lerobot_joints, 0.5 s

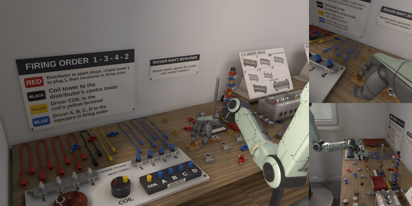R joints 13 8 97 29 -75 -14, 614 18 849, -4 33 -94, 99 14 0, 24, tips 19 26 149, 19 86 150, 8 52 90, -13 49 80. Torso joints 688. Base. Camera -269 559 1501, 86 -31 -41, -33 -94 2
{"j1.pos": 12.6, "j2.pos": 8.3, "j3.pos": 96.8, "j4.pos": 28.9, "j5.pos": -75.0, "j6.pos": -14.2, "grip.pos": 21, "thumb_x.pos": 19.3, "thumb_y.pos": 26.0, "thumb_z.pos": 148.7, "index_x.pos": 19.5, "index_y.pos": 86.1, "index_z.pos": 149.7, "middle_x.pos": 7.7, "middle_y.pos": 52.2, "middle_z.pos": 89.8, "ring_x.pos": -13.5, "ring_y.pos": 48.5, "ring_z.pos": 80.1, "t1.pos": 688.0, "forward.pos": 0.0, "left.pos": 0.0, "turn_left.pos": 0.0}

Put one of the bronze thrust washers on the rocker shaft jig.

{"j1.pos": 14.6, "j2.pos": 13.9, "j3.pos": 93.2, "j4.pos": 29.7, "j5.pos": -77.9, "j6.pos": -15.0, "grip.pos": 21, "thumb_x.pos": 19.6, "thumb_y.pos": 26.1, "thumb_z.pos": 148.3, "index_x.pos": 19.9, "index_y.pos": 86.2, "index_z.pos": 149.7, "middle_x.pos": 7.6, "middle_y.pos": 52.2, "middle_z.pos": 89.9, "ring_x.pos": -13.5, "ring_y.pos": 48.5, "ring_z.pos": 80.6, "t1.pos": 688.0, "forward.pos": 0.0, "left.pos": 0.0, "turn_left.pos": 0.0}
